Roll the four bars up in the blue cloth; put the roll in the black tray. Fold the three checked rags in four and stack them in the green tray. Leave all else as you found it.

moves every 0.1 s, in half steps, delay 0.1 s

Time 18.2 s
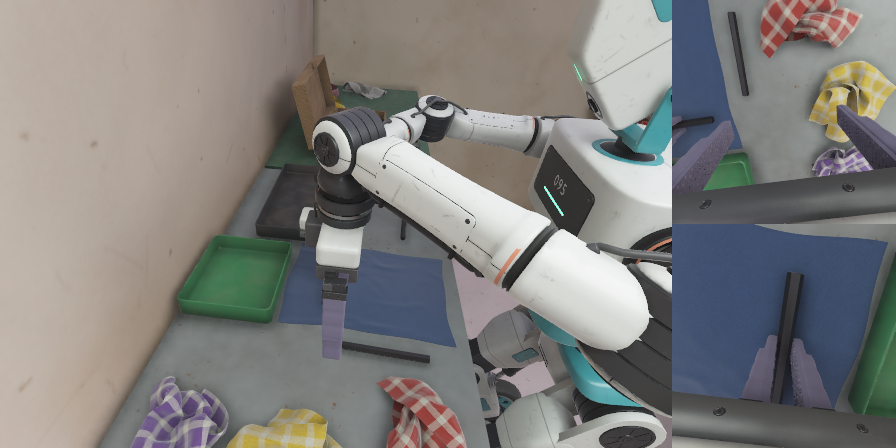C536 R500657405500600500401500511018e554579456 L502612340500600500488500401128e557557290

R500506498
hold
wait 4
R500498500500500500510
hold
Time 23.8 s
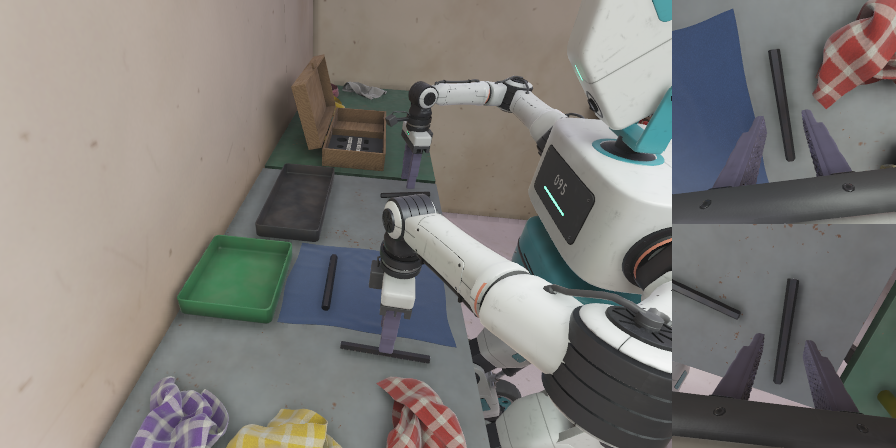C536 R558648504500600500488500599049e630584527 L526648358500600500484500401045e553567289

R500534502 L498534500
R500538502500500500490 L498538500500500500496
R500536502500500500490 L500536500500500500494
R500528500 L500528500
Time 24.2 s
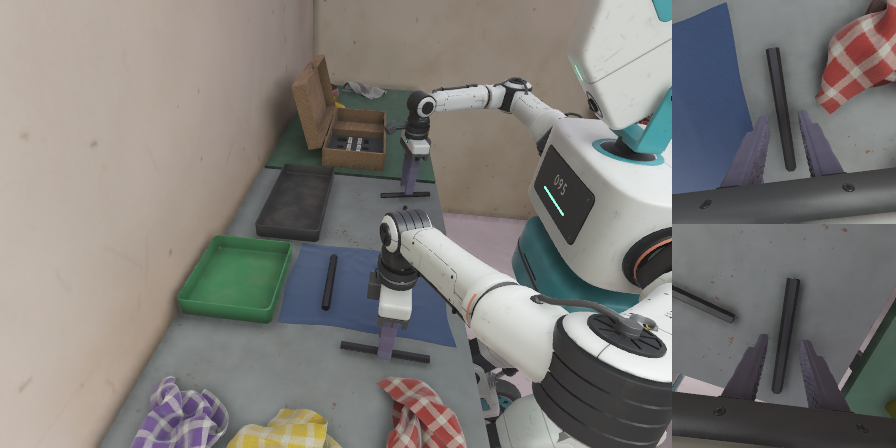C536 R558655504500600500488500599039e630585527 L526655358500600499484499401036e552570289

R500518500 L500518500
R500510500 L500510500
hold
hold
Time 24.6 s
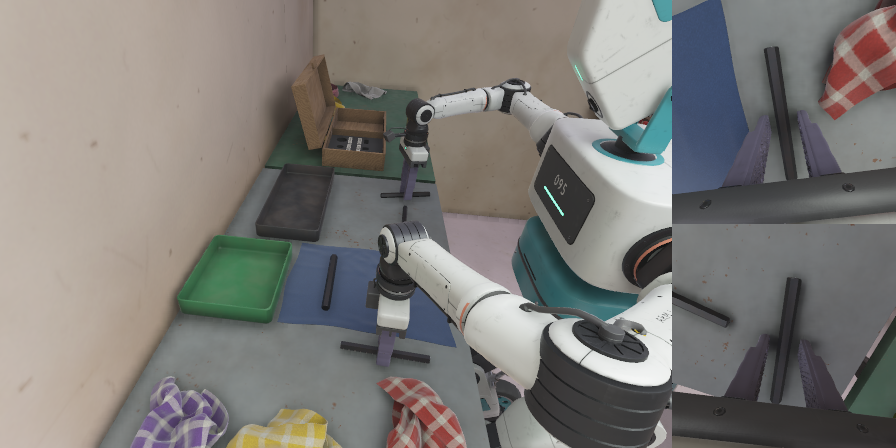C536 R558659504500600500488500599036e629585527 L526659358500600499484500401034e551572290

R500498500500500500488 L500498500500500500489
hold
hold
hold
hold
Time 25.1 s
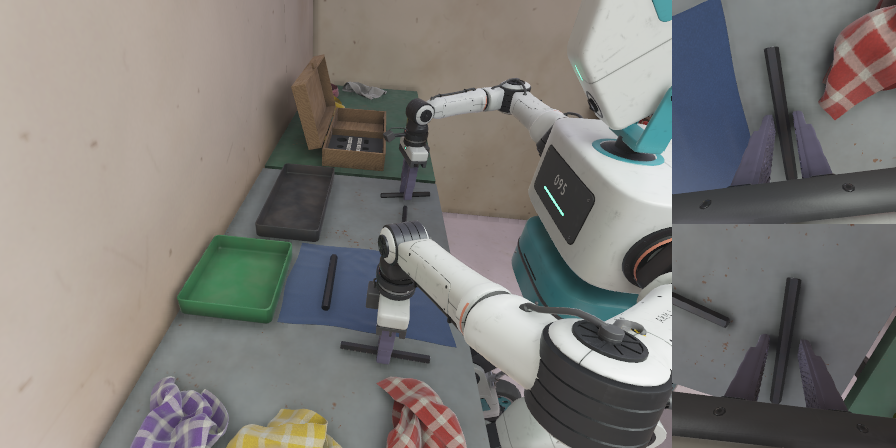C536 R558659504500600500488500599036e629585527 L526659358500600499484499401023e551572290

hold
hold
hold
R500500500500500500488 L500500500500500500488
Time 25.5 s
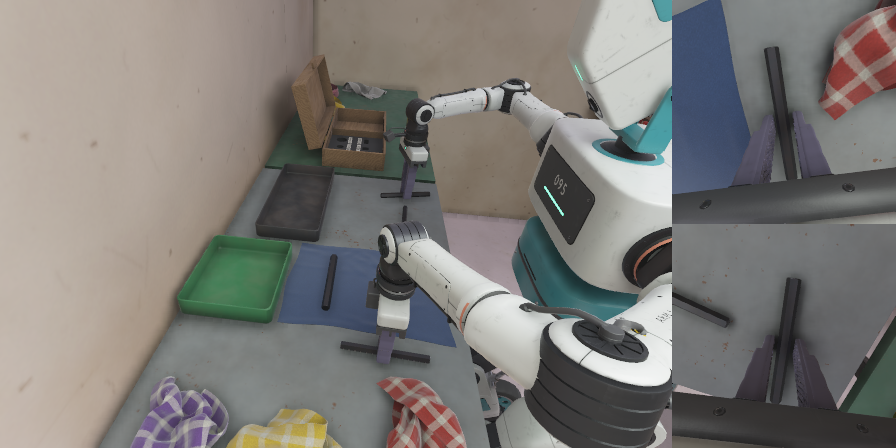C536 R558659504500600500488500599024e629585527 L526659358500600499484500401023e551572290

hold
hold
hold
R500500500500500500494
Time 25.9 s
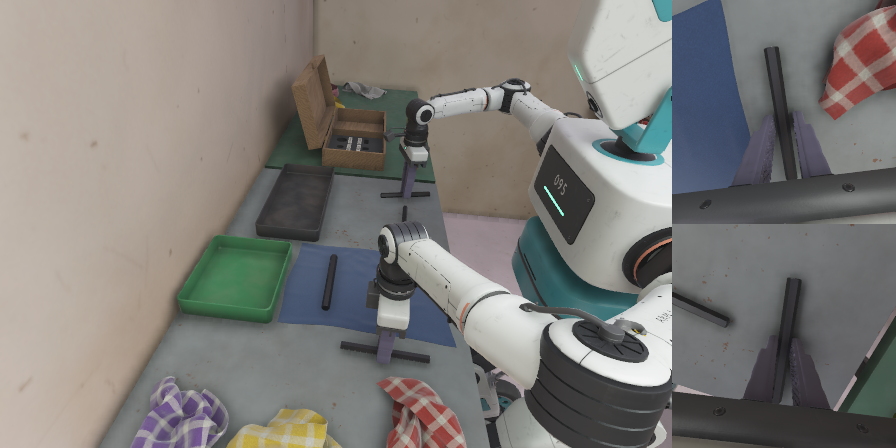C536 R558659504500600500488500599016e629585527 L526659358500600499484500401020e551572290

hold
L500500500500500500492
L500500500500500500492
L500500500500500500492
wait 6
R498490498500498500500
R499478494500496500500
R495464489500492500500
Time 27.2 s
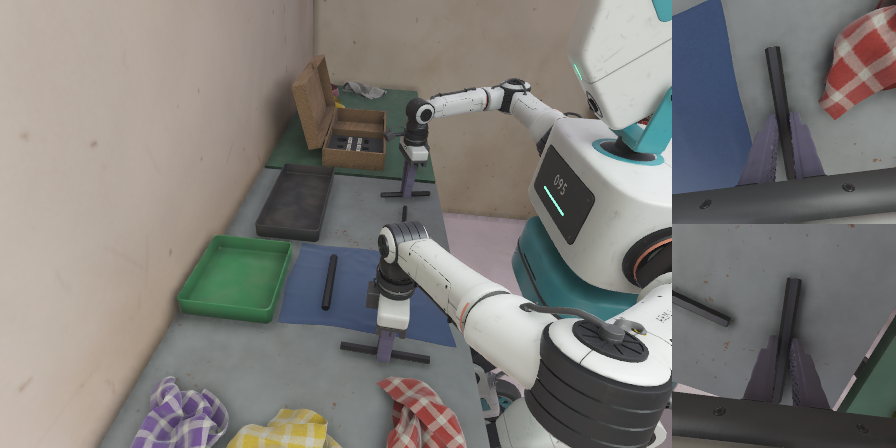C536 R558658504500600500487500599016e629585527 L526659358500600499484499401016e551572290

R493456487500488500500
R494460485500486500500
R494470483500486500500e488484497
R490484479500486500500
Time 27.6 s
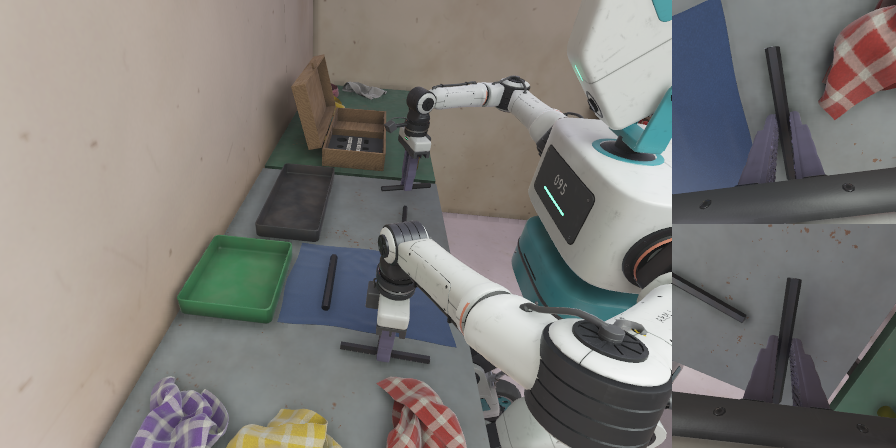C536 R557650501500600500478500598016e628584527 L526659358500600499484500401016e551572290

R487494472500484500500
R482500462500480500500
R477500453500478500500
R472498445500476500500
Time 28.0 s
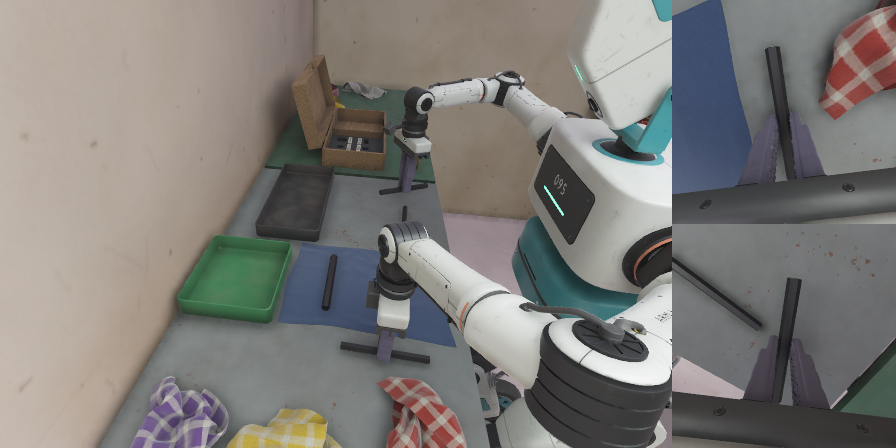C536 R553649494500600500465500594016e623580526 L526659358500600499484499401016e551572290

R469500436500474500500
R464500430500470500500e430468478
R460498423498468502500e427466472
R457498419498468502500
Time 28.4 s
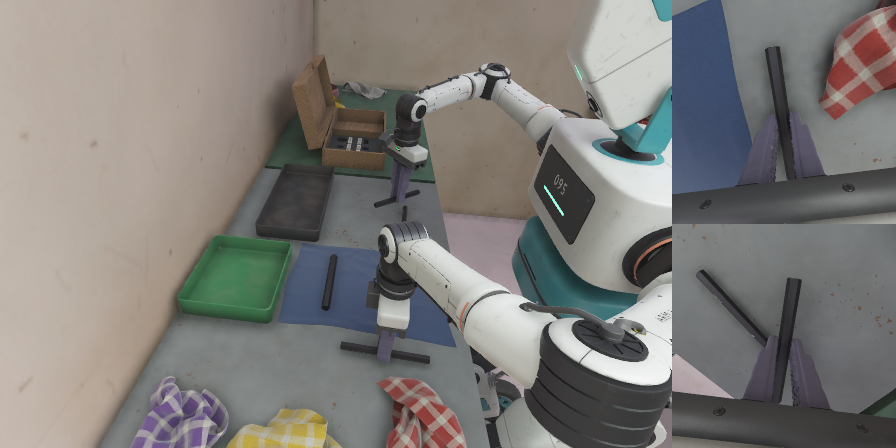C536 R546649480501600500446500584016e609574523 L526659358500600499484499401016e551572290

R457500415500468502500
R454500410500468500500
R452498408500466500500
R452498408498466500500e422484439
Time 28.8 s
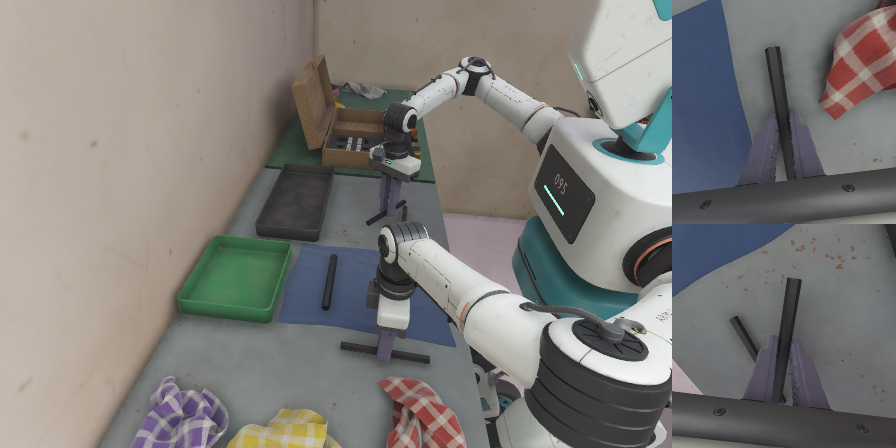C536 R536649461501600500427500569016e591569514 L526659358500600499484499401016e551572290

R452498408498466502500e429484434
R452498408500468502500
R454500408500468502500
R455500413498470502500
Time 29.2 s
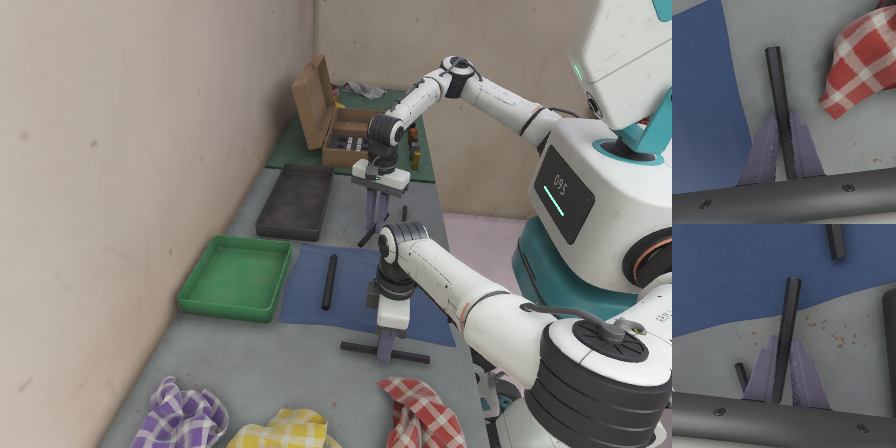C536 R526649441501600501412500548016e575567499 L526659358500600499484499401016e551572290

R457500417498472502500
R458500421500472502500e456506427
R462500425500474502500e462504427
R465500434500478502500e469506432
